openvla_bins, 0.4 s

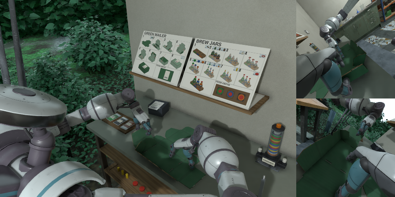R 184 337 1266, 6 87 49, -70 -31 65, 119, tips 22 -9 152, 30 130 154, 6 131 154. L -22 213 1406, 18 92 36, -65 -16 74, 26, tips 24 -26 134, 25 -90 135, 8 -54 93. Camera 918, -7 -88 -46

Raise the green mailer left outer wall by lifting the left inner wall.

128 128 128 128 128 128 255 128 128 128 128 128 128 128 128 128 153 119 90 111 136 115 55 128 128 128 128 128 128 128 128 128
